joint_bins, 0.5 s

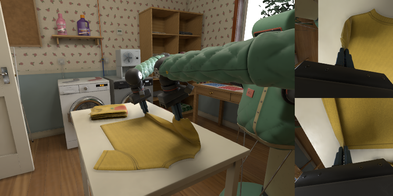R joints 105 34 -105 102 -68 96 -49, 715 -110 47, -29 -13 -95, 87 38 -32, 4. L joints 112 49 -105 120 121 -84 1, 595 151 102, -29 -12 -95, 87 38 -31, 4. Torso joints 459. Camera 767 789 343, -7 -97 -24, -100 7 -2

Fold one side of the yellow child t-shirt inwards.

129 127 126 127 130 128 127 0 127 128 129 125 130 127 125 0 128
